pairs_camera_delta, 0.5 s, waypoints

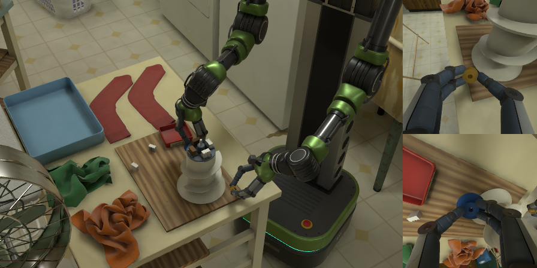R -31 26 1722, 8 87 49, 82 22 -53, 19, tips 0 -18 145, 12 18 146, -12 18 146. L 107 168 1616, -74 58 33, -22 -68 70, 18, tips 0 20 145, 12 -16 147, -12 -13 146. Base. Camera 1309, 0 -72 -70

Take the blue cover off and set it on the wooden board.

R: position x=+0 y=+44 z=+44 rotation rx=+13.7 ry=-18.6 rz=-8.3 grip=-15 thumb thumb_x=+0 thumb_y=+12 thumb_z=-4 index index_x=+0 index_y=-10 index_z=-3 middle middle_x=+0 middle_y=-9 middle_z=-3 | L: position x=+0 y=+0 z=+0 rotation rx=+0.0 ry=+0.0 rz=-0.1 grip=-15 thumb thumb_x=+0 thumb_y=-7 thumb_z=-2 index index_x=+0 index_y=+6 index_z=-2 middle middle_x=+0 middle_y=+5 middle_z=-1 | base forward=+0 left=+0 turn_left=+0.0
